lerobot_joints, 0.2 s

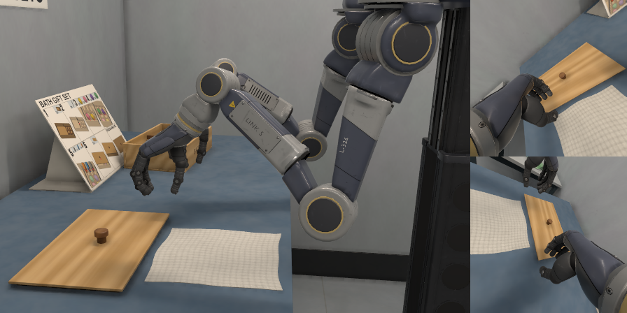R joints 26 26 -32 102 38 -92 -31, 475 -114 153, 0 0 -100, 64 77 0, 32, tips 15 24 124, 21 70 126, 4 70 125, -12 71 121, -27 72 110. L joints 14 22 -32 109 0 -92 20, 491 129 163, 0 -2 -100, -100 0 0, 35, tips 15 -22 125, 21 -72 125, 4 -72 125, -13 -73 122, -27 -75 109. Torso joints 636. Base. Camera 262 1046 475, 9 -96 -26, -100 -9 2
{"right_j1.pos": 26.0, "right_j2.pos": 25.9, "right_j3.pos": -32.5, "right_j4.pos": 101.8, "right_j5.pos": 37.8, "right_j6.pos": -92.0, "right_j7.pos": -30.8, "right_grip.pos": 33, "right_thumb_x.pos": 14.7, "right_thumb_y.pos": 23.5, "right_thumb_z.pos": 123.9, "right_index_x.pos": 21.3, "right_index_y.pos": 69.9, "right_index_z.pos": 125.6, "right_middle_x.pos": 3.8, "right_middle_y.pos": 70.5, "right_middle_z.pos": 125.1, "right_ring_x.pos": -12.4, "right_ring_y.pos": 70.7, "right_ring_z.pos": 121.5, "right_little_x.pos": -27.2, "right_little_y.pos": 72.4, "right_little_z.pos": 109.5, "left_j1.pos": 14.3, "left_j2.pos": 21.9, "left_j3.pos": -31.7, "left_j4.pos": 109.1, "left_j5.pos": 0.4, "left_j6.pos": -92.2, "left_j7.pos": 19.8, "left_grip.pos": 37, "left_thumb_x.pos": 14.6, "left_thumb_y.pos": -21.7, "left_thumb_z.pos": 124.6, "left_index_x.pos": 21.1, "left_index_y.pos": -72.1, "left_index_z.pos": 125.4, "left_middle_x.pos": 3.6, "left_middle_y.pos": -72.2, "left_middle_z.pos": 125.3, "left_ring_x.pos": -12.7, "left_ring_y.pos": -73.3, "left_ring_z.pos": 121.6, "left_little_x.pos": -27.2, "left_little_y.pos": -74.5, "left_little_z.pos": 109.2, "t1.pos": 636.4, "forward.pos": 0.0, "left.pos": 0.0, "turn_left.pos": 0.0}

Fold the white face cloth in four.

{"right_j1.pos": 26.0, "right_j2.pos": 25.9, "right_j3.pos": -32.4, "right_j4.pos": 101.8, "right_j5.pos": 37.9, "right_j6.pos": -92.0, "right_j7.pos": -30.9, "right_grip.pos": 33, "right_thumb_x.pos": 14.8, "right_thumb_y.pos": 23.3, "right_thumb_z.pos": 123.9, "right_index_x.pos": 21.3, "right_index_y.pos": 69.9, "right_index_z.pos": 125.5, "right_middle_x.pos": 3.8, "right_middle_y.pos": 69.9, "right_middle_z.pos": 125.1, "right_ring_x.pos": -12.4, "right_ring_y.pos": 70.8, "right_ring_z.pos": 121.4, "right_little_x.pos": -27.2, "right_little_y.pos": 72.5, "right_little_z.pos": 109.5, "left_j1.pos": 14.2, "left_j2.pos": 22.0, "left_j3.pos": -31.7, "left_j4.pos": 109.1, "left_j5.pos": 0.3, "left_j6.pos": -92.2, "left_j7.pos": 19.9, "left_grip.pos": 37, "left_thumb_x.pos": 14.7, "left_thumb_y.pos": -21.4, "left_thumb_z.pos": 124.6, "left_index_x.pos": 21.0, "left_index_y.pos": -71.9, "left_index_z.pos": 125.3, "left_middle_x.pos": 3.6, "left_middle_y.pos": -72.2, "left_middle_z.pos": 125.2, "left_ring_x.pos": -12.7, "left_ring_y.pos": -73.4, "left_ring_z.pos": 121.5, "left_little_x.pos": -27.3, "left_little_y.pos": -74.7, "left_little_z.pos": 109.2, "t1.pos": 636.4, "forward.pos": -11.3, "left.pos": 37.5, "turn_left.pos": 0.0}
